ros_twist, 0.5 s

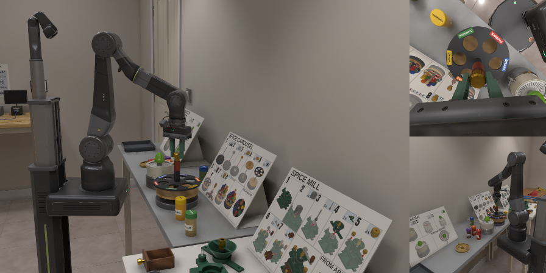R 411 -107 207, 0 0 -100, -87 50 0, 31. Camera 474 -1651 641, 3 97 -22, 100 -3 2

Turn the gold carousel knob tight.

twist: {linear: {x: 0.000, y: 0.000, z: -0.001}, angular: {x: 0.00, y: 0.00, z: -1.59}}
gripper: {position: 0.001}
